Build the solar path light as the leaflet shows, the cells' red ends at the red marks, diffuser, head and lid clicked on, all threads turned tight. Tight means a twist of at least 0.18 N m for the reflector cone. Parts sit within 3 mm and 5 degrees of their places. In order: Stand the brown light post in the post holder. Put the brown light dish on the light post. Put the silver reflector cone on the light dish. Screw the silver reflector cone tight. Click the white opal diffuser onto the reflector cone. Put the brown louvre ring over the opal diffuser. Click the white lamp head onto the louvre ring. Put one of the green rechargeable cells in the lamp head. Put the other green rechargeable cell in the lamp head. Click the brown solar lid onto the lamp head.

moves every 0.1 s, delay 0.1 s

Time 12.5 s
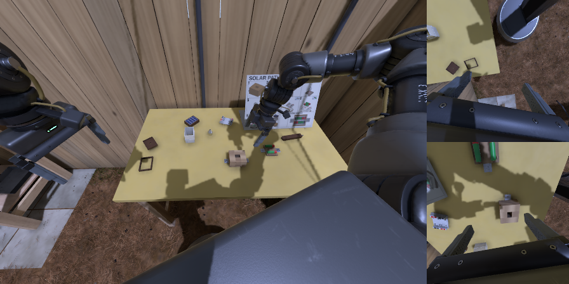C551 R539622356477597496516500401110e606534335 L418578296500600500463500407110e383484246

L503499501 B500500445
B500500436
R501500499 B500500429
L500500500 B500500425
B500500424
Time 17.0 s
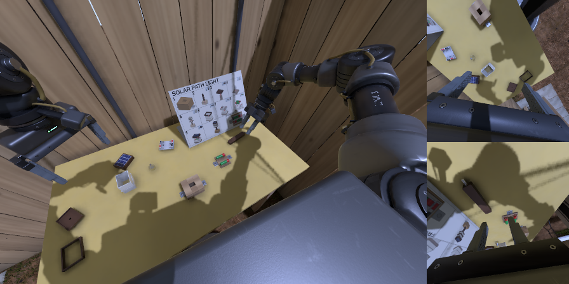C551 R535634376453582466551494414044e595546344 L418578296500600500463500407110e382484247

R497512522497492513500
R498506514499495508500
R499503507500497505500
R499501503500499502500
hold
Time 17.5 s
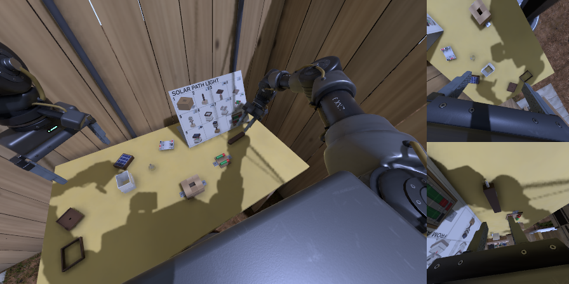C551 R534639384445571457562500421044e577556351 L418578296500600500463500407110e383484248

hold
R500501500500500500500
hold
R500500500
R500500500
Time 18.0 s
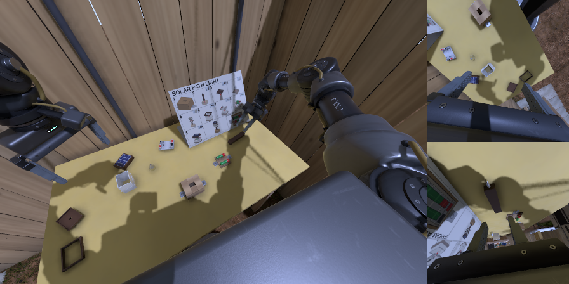C551 R534639384444571456562500421044e576556351 L418578296500600500463500407110e383484248

R500504500
R499510499
R498520499
R498527500
R499530499
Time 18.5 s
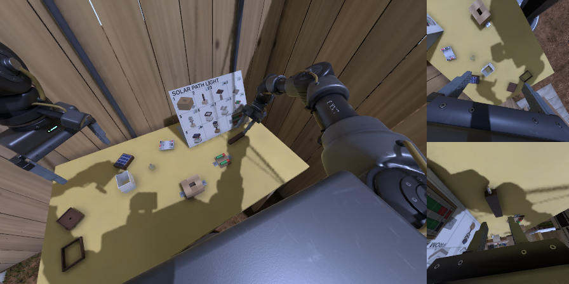C551 R533645384445571456562500421044e575559351 L418578296500600500463500407110e383484248

R499526499
R500518499500500500500
R500510500500500500460
R500504501500500500460
R500503500500500500460
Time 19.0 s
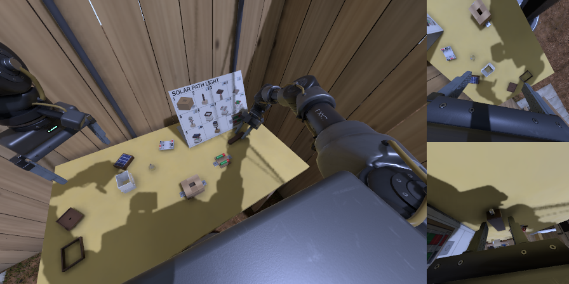C551 R533655384445571456562500421044e570569351 L418578296500600500463500407110e383484248

R500501500500500500462
hold
hold
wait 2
R499495499 L496504499500497500482
R498490497499501498500 L490510497500493500500
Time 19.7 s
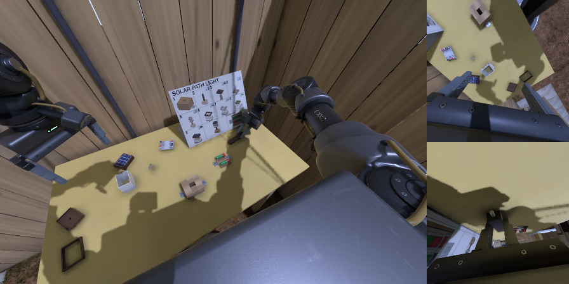C551 R533655384445571456562500422022e570570351 L418578296500600500463500407110e383484248

R495483493497503494500 L482518494500487500500
R491478486493506489500 L475526492500482500500e475522500
R485473477489510482500 L468533490500477500500e466531499
R481472469487514475500 L463538489500474500500e461539497
R478472464486517471500 L461539488500472500500e461542494
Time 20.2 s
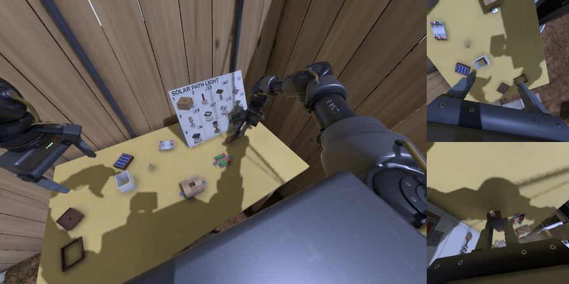C551 R528645377454576454550479416022e573559351 L406590293500600499493499400092e372493247

R477473462486518469500 L461540488500472500500e461547491
R477473461487519468500 L462539488501472501500e467543488
R476473461488520467500e477478504 L462539488501472501500
R476474460490520467500e470473503 L462539488500472501500
R476477460491520467500e463472502 L462539489500473500500e479537483
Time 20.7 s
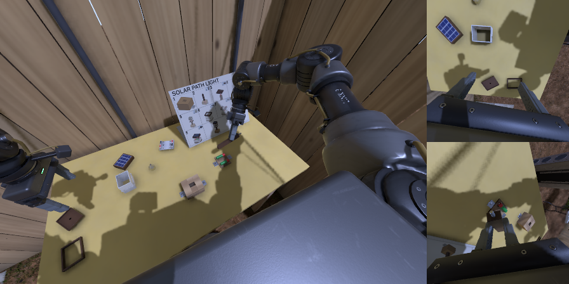C551 R517632358482583447498446416022e570548352 L386611287500600500543500409092e354515242

R475481459493520466500e457476500 L462539489500473500500e478541480
R474485459495520466500e453480499 L462539489501472501500
R473491458498520466500e450487497 L463538489501473501500
R473496457499520466500e445494494 L466535490500475501500e487533481
R475498458500519467500e443497491 L473527492500480500500
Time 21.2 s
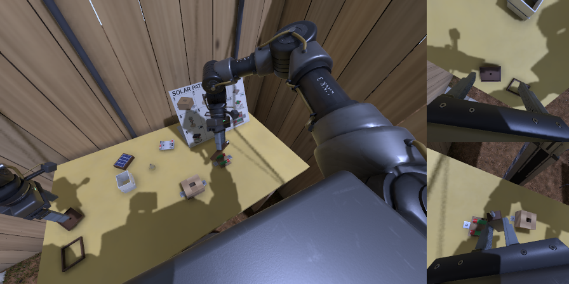C551 R503624337512580441438460432022e548537352 L366632281500600500581500441092e345533233

R476498461502517469500e444500488 L480520494500485500500
R480498468503513475500e456504489 L488512497501491501500
R486499477502510482500e467504490 L495507498501495501500
R492499486501506489500e479500493 L499502500
R496500493501503494500e487498495
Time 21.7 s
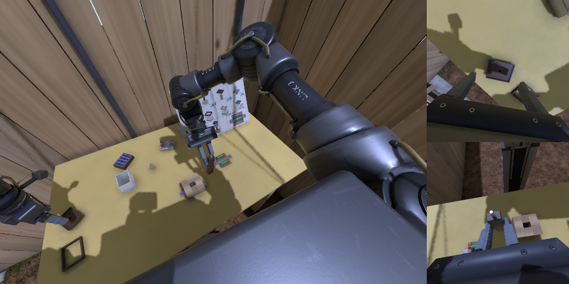C551 R493623320532572438413496451022e523537347 L358640279500600500591500458092e342542228

R499500497501502497500e494498497
L500500500
R499499499
hold
R500500500
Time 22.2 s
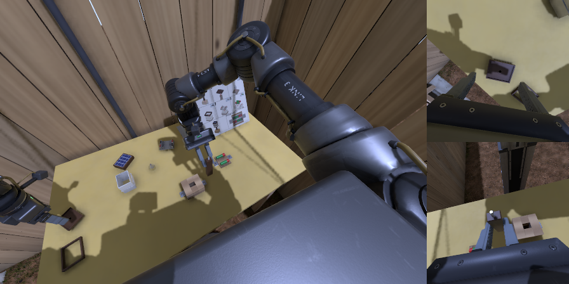C551 R492623319534571438412500453022e520536346 L358640279500600500591500458092e342542228

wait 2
R497500498
R492500495
R484501491
R478502488
R475503487
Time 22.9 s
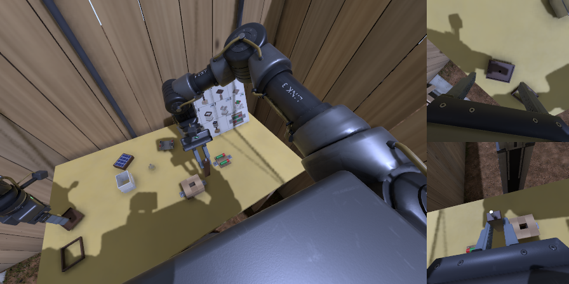C551 R488623317534571438412500453022e517537345 L358640279500600500591500458092e341542228

R474503486
R476503487
R480504489500499500500
R487504492
R493504496
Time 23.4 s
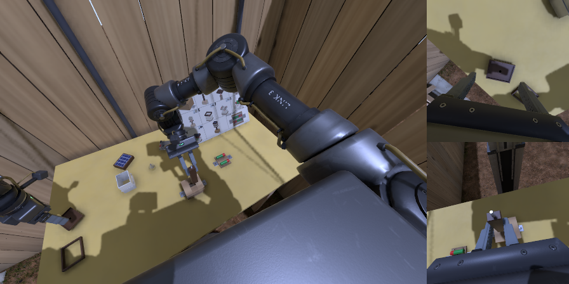C551 R476625310534571438412500452022e506541340 L358640279500600500591500458092e342542228

hold
hold
hold
hold
hold
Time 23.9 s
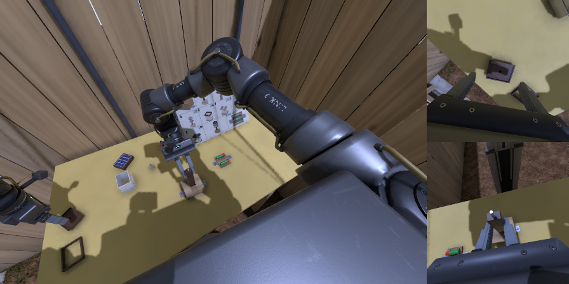C551 R474626309534571438412500452022e504542339 L358640279500600500591500458092e341542228

R500502499
R500504500
R500505500
R500506500
R500506500
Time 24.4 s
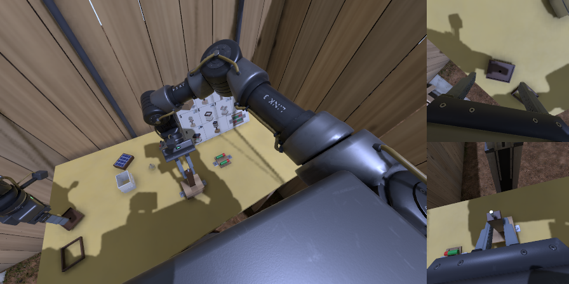C551 R474628309534571438412500452022e504543339 L358640279500600500591500458092e341542228

R500506500
R500505500
R500505500
R500505500
R500505499
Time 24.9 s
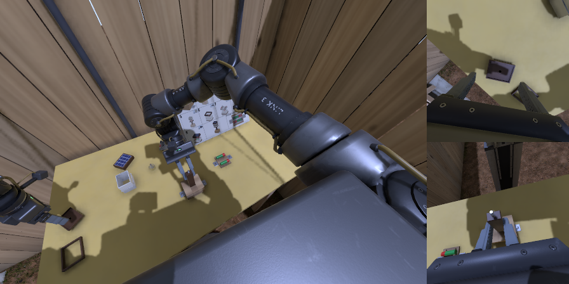C551 R474631309534571438412500452022e503545339 L358640279500600500591500458092e341542228

R500505499
R500505500
R500505500
R500506500
R500506500
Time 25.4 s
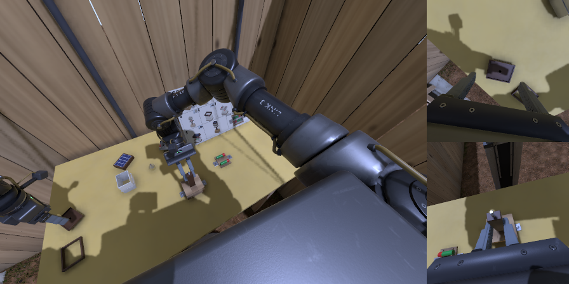C551 R474633309534571438412500452022e502547339 L358640279500600500591500458092e341542228

R500505500
R500505500
R500505500
R500506500
R500506500
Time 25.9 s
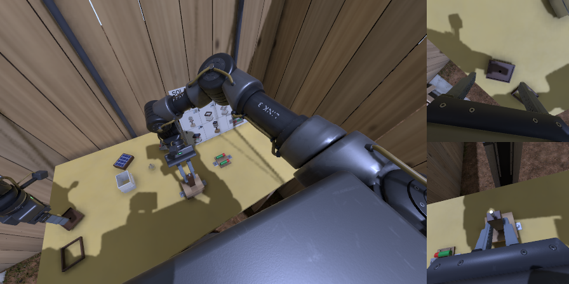C551 R473636309534571438412500452022e502549338 L358640279500600500591500458092e341542228

R500505499
R501507499
R500500500
hold
hold
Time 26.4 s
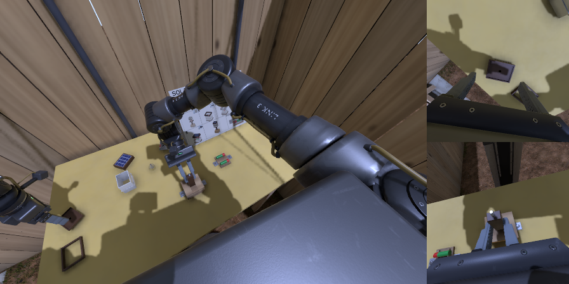C551 R473637310535571438412501452022e501550338 L358640279500600501591500458092e341542228

hold
hold
hold
R500500500500500501516 L501505500
L502511500e499510501
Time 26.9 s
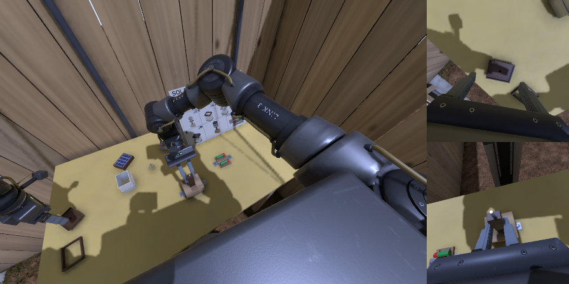C551 R473637310535571438412500452022e501550338 L358640279500600501591500458092e341542228

L504521500500501500500e499517504
L504528500e500519507
L502529500e500517506
L501525500
L501516500
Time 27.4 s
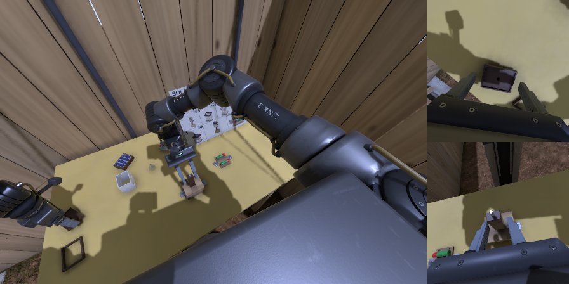C551 R473637309534571438412500452038e502550339 L359652279500600500590500457092e342550230

R501497500 L500509499500500500460
R500492502 L500504500500500500460
R498486504 L501502500500500500460
R495477508 L501501500
R494469510 L500500499500500500460
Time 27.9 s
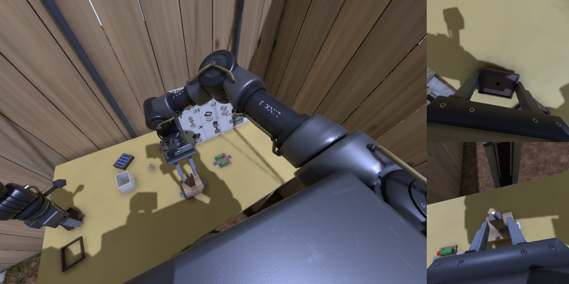C551 R473633311534571438412500452038e502548338 L360656279500600500590500457072e342553232

R494466511 L500500499500500500490
R494468510 L500500500500500500490
R495475508 L500500500500500500490
R497484505e493484491
R499492503e497489495
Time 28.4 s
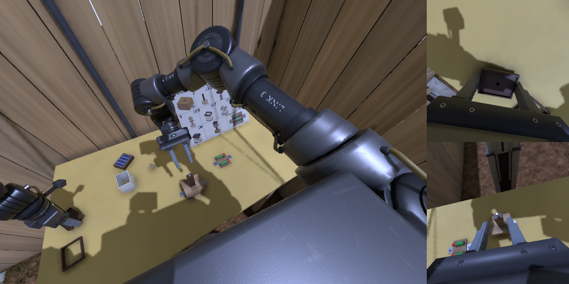C551 R470618316534571438412500452038e499536335 L359656279500600500590500457071e342553232

Re499495498
hold
hold
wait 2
R503502502500498503495 L502495500
R507505506501494506500 L504490501500499500500
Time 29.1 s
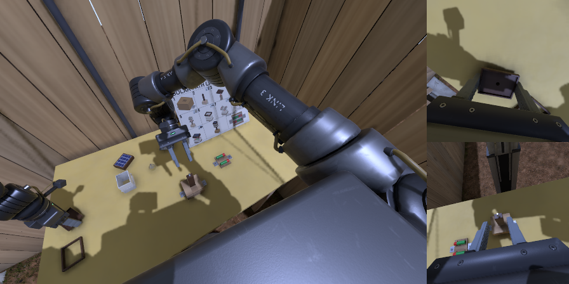C551 R470616316534571438412500452038e498533333 L359656279500600500590500457071e342553232

R513508511502489512500 L512484502500497500500
R518511516503484517500 L522480503500495500500
R523514520503479521500 L535477505500492500500
R526516523504475524500 L546478506500490500500
R528517525506472524500e541486515 L553479507500488500500
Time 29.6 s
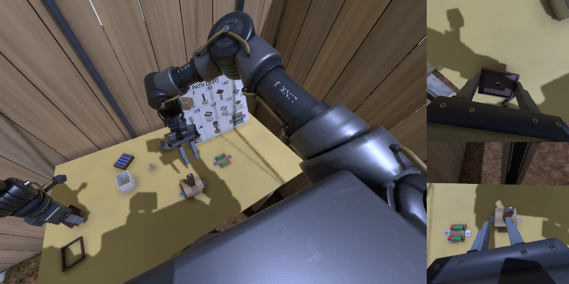C551 R477621323529580448428483433033e510531340 L368648280500600501593500464071e342549234

R527516525507471522500e540490513 L555481507499488500500
R526516524508470520500e539496512 L556481508499487500500e520485545
R526516525509469519500e542503513 L557482508500487500500e525484547
R527515525509469517500e542506512 L556481508500487499500e528484545
R527515524510469515500e543511511 L556481507499487499500e533485546
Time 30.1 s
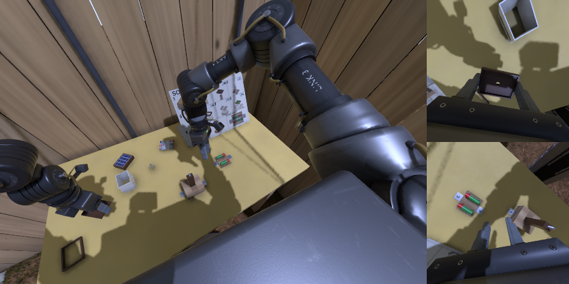C551 R491630335516595472482475405033e532528348 L397637284499600501599501486071e352542254

R526515523511469513500e540509508 L556481507500487499500e538484545
R524514522511470511500e538510506 L557482507500487500500e543483545
R519510518510476508500e532511504 L556482507500486500500e547482542
R515508514508483505500e525510503 L557481507500486500500e551481539
R509505508505489503500 L556481507500487499500e551481532
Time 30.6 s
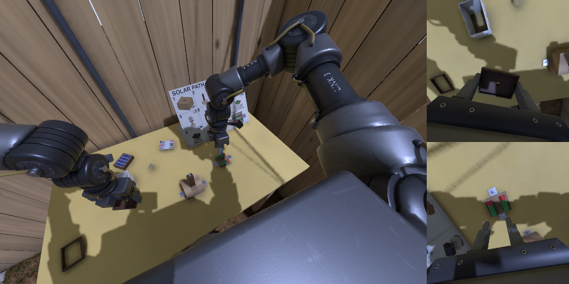C551 R504637347503600495537494407033e552533351 L426628287499600501600501510071e372533277

R504503504503494502500 L556482507500487499500
L556483507500487499500
R501500501500499500500 L556485507500487500500
L556489507500487500500
L553493507500488500500
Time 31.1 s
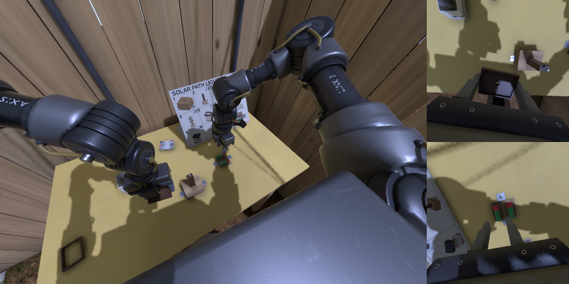C551 R506639349500600500547500412033e557535352 L455619291499600500595501533071e400525292

L542496506500491499500
L530498504500493499500
L518500502500496499500
L510500501500498500500
L504500500500499500500
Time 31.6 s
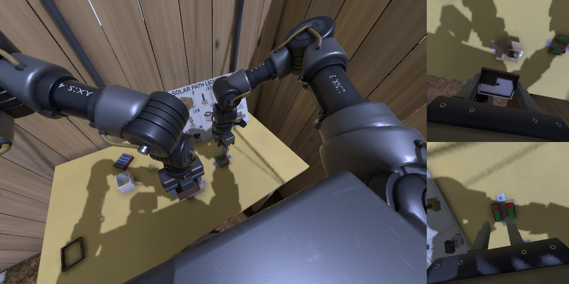C551 R506639349500600500547500412033e557535352 L475617293499600500588501547071e419524297

L502500500
hold
hold
hold
L499500505
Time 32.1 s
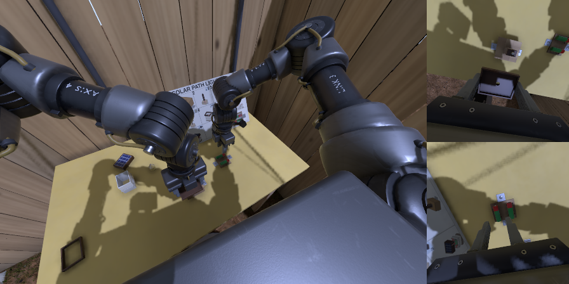C551 R506639349500600500547500412033e557535352 L477617293499600500588501548071e421524297

L498501510e498498499
L496502518
L495503525
L495504528501499500500
L495506526
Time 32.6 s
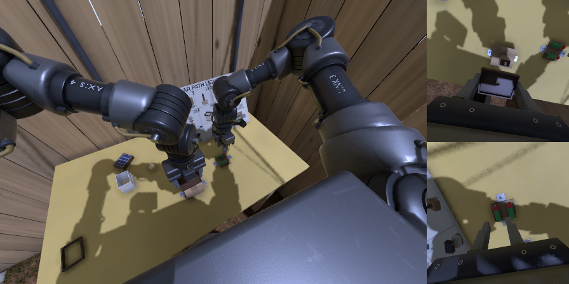C551 R506639349500600500547500412033e557535352 L475618302499600499588501548071e419524297

L496508519
L498510512
L499509505
L500507501
L500504500
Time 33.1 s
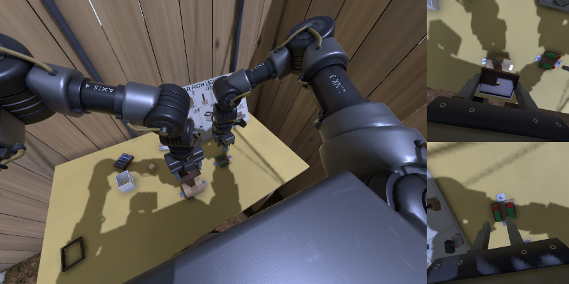C551 R506639349500600500547500412033e557535352 L474622309499600500587500548071e419528298

hold
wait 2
L500501499
L500503499
L500505499
L500505500
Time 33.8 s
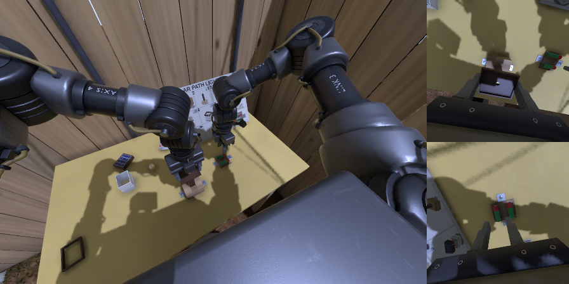C551 R506639349500600500547500412033e557535352 L474623309499600501588500548071e419529298

L500505500
L500505500
L500505500500501499500
L500505500
L500505500500500500500
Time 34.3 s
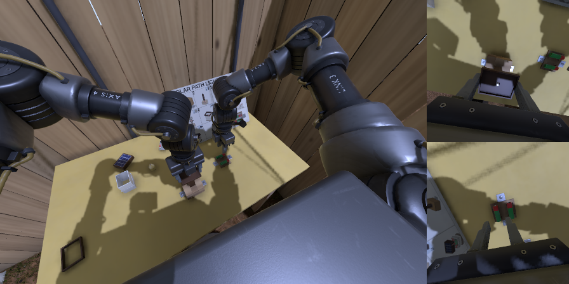C551 R506639349500600500547500412033e557535352 L474626309500600500588500548071e419532299

L500505499
L500504499
L500503500
L500500500
hold
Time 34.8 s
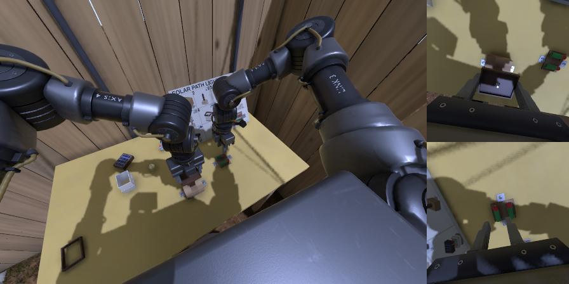C551 R506639350500600500547500412033e557535352 L474628309500600501588500548071e419533300

hold
hold
hold
hold
L500500500500500500516
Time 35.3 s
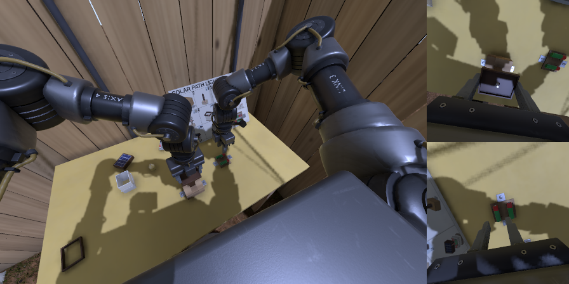C551 R506639349500600500547500412033e557535352 L474628309500600500588500548071e419533299

hold
hold
L500500500
hold
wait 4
L500496500
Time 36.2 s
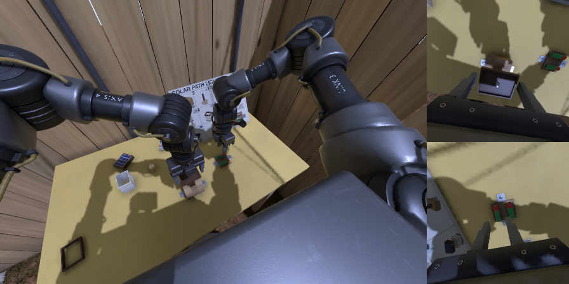C551 R506639349500600500547500412033e557535352 L474628309500600500588500548087e420533299

L500490500
L500480500
L500471499500499500500
L496466501500497500500
L491468504500495500500e491474490
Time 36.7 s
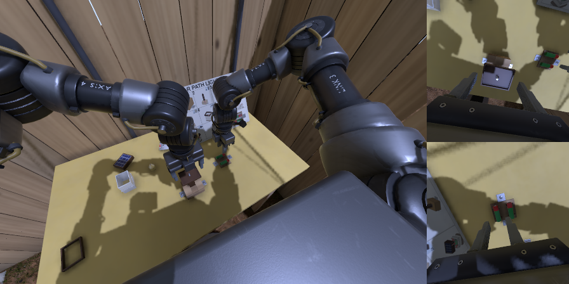C551 R506639349500600500547500412033e557535352 L474618309500600501587500549087e419527298

L483479508500494500500e488476489
L474494512499493500460e483486491
L465510517499492500500e476503495
L458521521500491500500e471514497
L455528522500491500500e470521498
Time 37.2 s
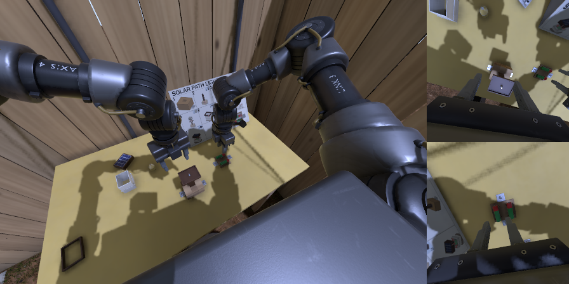C551 R506639349500600500547500412033e557535352 L461614316500600500581500559062e411519294

L454529522500492500500e472522498
L455529522500492500500e474522497
L455529522501491500500e477522497
L457528521501491500500
L457527520501492500500
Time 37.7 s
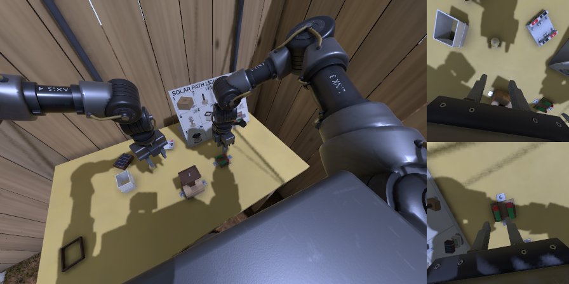C551 R506639349500600500547500412033e557535352 L438629327500600500570500571047e397531292

L463524517500493500500
L472518514500495500500
L483511509501497501500
L491506505501498501500
L496502502
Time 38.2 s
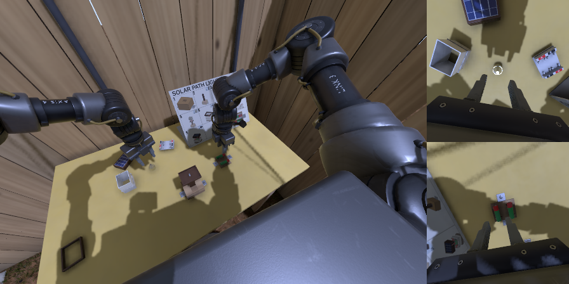C551 R506639349500600500547500412033e557535352 L423639335500600500563500578047e391540291

L498501501
hold
hold
hold
L500504499
L500511499
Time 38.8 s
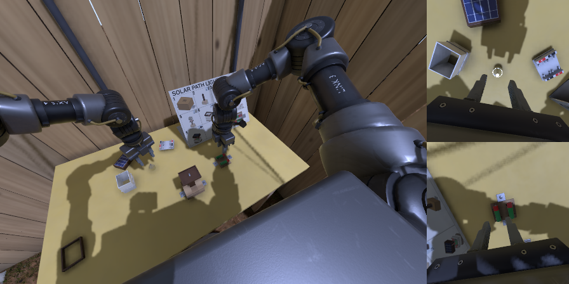C551 R506639349500600500547500412033e557535352 L422640335500600500563500578047e391540291

L500521499500501500500
L500528500500502500500
L500529500
L500525500
L501517499
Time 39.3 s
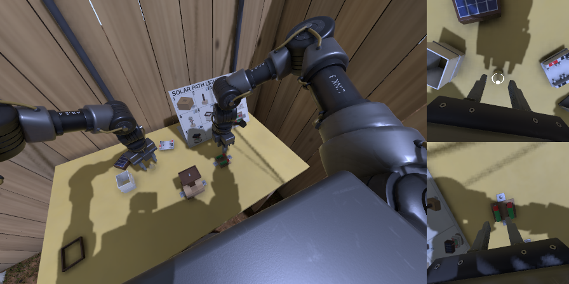C551 R506639349500600500547500412033e557535352 L422651335500600500564500577047e391548293

L500510499500500500460
L500504500500500500460
L500501500500500500460
L500500500500500500467
hold
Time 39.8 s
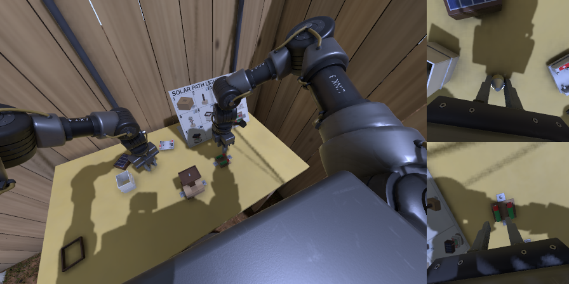C551 R506639349500600500547500412033e557535352 L422656335500600500564500577027e392552293

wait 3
L501495500
L503488499500498500500
L509478497500494500500e499483499
L517471494500488500500e503479500
L527463492500482500500
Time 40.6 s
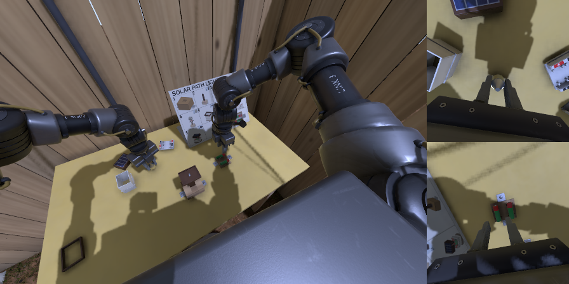C551 R506639349500600500547500412033e557535352 L423651334500600500561500579027e392549293

L535459490500476500500
L540458488500473500500
L543458487499471500500e518476504
L544460487499470499500e525470504
L545463487499470500500e528471504
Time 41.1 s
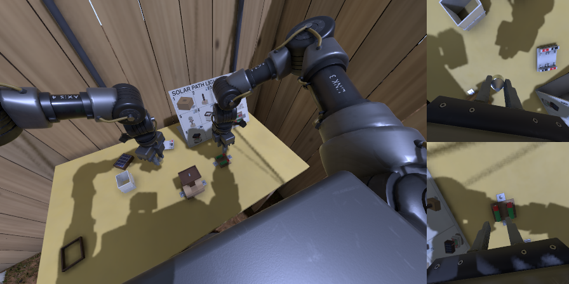C551 R506639349500600500547500412033e557535352 L441630329500600501523499597027e397537294

L546471486500471500500e532474504
L546479486500473500500e533481505
L539488488499478499500e528490505
L529495492499484499500
L518499495500490500500
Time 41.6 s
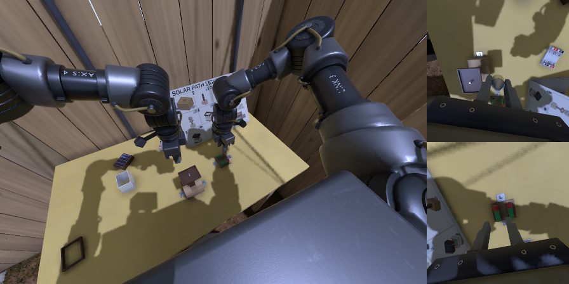C551 R506639349500600500547500412033e556535352 L464617322500600500474500597027e413526296

L510500497500494500500
hold
L501500499
hold
L500500500
